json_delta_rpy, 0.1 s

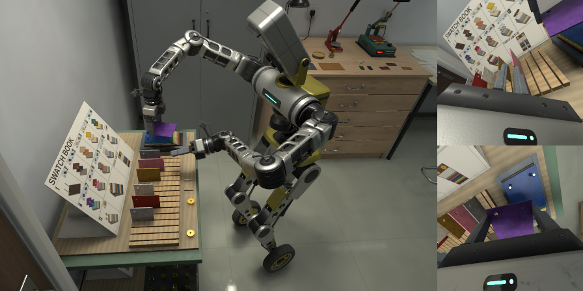R 526 -205 146, 1 0 -100, -60 -80 -1, 89. L 510 -36 128, 91 -34 -25, -41 -55 -73, 14. Base. Camera 801 786 915, -39 -65 -65, -88 47 5

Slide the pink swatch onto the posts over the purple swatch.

{"right": {"position": {"x": -4.2, "y": -10.4, "z": -4.5}, "rotation": {"roll": -0.2, "pitch": -0.1, "yaw": 3.3}, "grip": 0.68}, "left": {"position": {"x": 2.8, "y": -1.4, "z": -4.7}, "rotation": {"roll": -5.7, "pitch": 6.1, "yaw": 2.7}}}
